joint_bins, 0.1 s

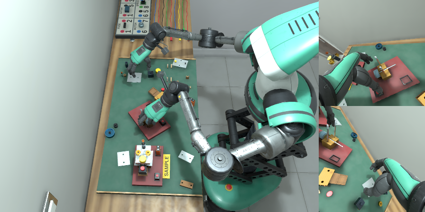R joints 64 36 -33 92 57 -85 3, 609 -183 123, 0 0 -100, 87 49 0, 63, tips 15 8 125, 24 86 125, 6 85 125, -10 40 66, -22 39 59. L joints 98 33 -87 107 52 -94 111, 554 63 100, 12 -18 -98, -82 -57 0, 90, tips 15 8 124, 23 -98 126, 6 -95 125, -10 -40 66, -21 -39 59. Torso joints 218. Base. Camera 497 733 1157, 1 -57 -82, -100 -2 0

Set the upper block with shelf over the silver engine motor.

128 128 128 128 128 128 128 168 128 128 128 128 128 128 128 128 128 128 128 128 128 128 128 131 133 133 136 134 128 118 191 128 127 128 128 128 128 128 129 128 128 128 128 128 128 128 128 128 128 128
